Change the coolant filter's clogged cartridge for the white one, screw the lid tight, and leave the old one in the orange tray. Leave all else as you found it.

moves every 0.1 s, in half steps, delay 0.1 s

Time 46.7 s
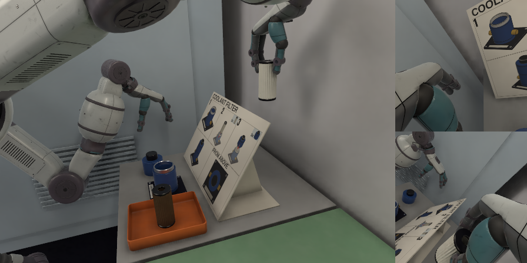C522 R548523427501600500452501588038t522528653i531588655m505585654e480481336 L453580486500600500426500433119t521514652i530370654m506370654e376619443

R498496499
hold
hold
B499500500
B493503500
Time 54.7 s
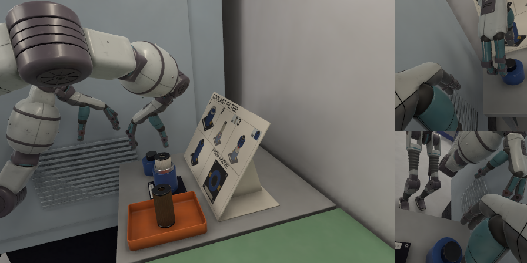C522 R449593459500600500401500513102t521497653i530619655m506619655e437501364 L400581472500600500426500433119t521514652i530370654m506370654e323619429

R503586499t500501500m500499500e507542511
R500576500t500504500i500496500m500495500e505542510
R500552500t500507500i500493500m500492500e502528505
R500524500t500510500i500490500m500490500
R498506499t500510500i500490500m500489500
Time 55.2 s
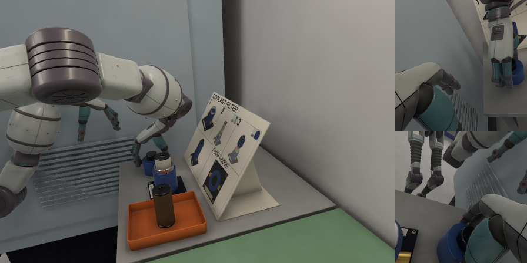C522 R449611459499600500401499513090t522502654i530614655m506613655e438511368 L401581472500600500426500433119t521514652i530370654m506370654e323619429

Rt500510500i500490500m500489500
Rt500510500i500490500m500489500
Rt500497500i500490500m500495500
Rt500504500i500499500m500499499
Rt500513500i500496500m500498499
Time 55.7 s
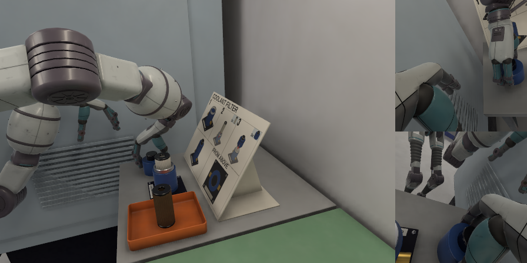C522 R449611459500600500401500513073t521507654i530601655m506601655e438511368 L401581472500600500426500433119t521514652i530370654m506370654e323619429

Rt501521499i499494499m500497499
R500496500t501518499i499492499m500495499
R500478500t501518499i500489499m500493499
R500454500500498500500i500488499m500492499
R498430499500486500500
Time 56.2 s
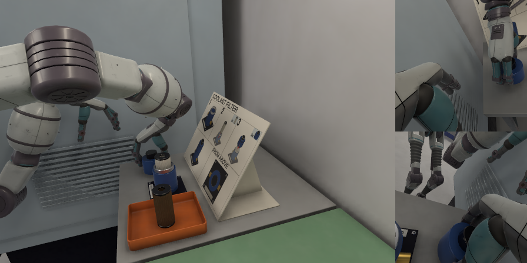C522 R449608459500600500401500512071t522511654i530603655m506602654e438510367 L401581472500600500426500433119t521514652i530370654m506370654e323619429

R498418499500474500500
R499416502500468500500e493468519
R499418502498466499500e492472516
R501420498498464499500e490468520
R504420495500464500500
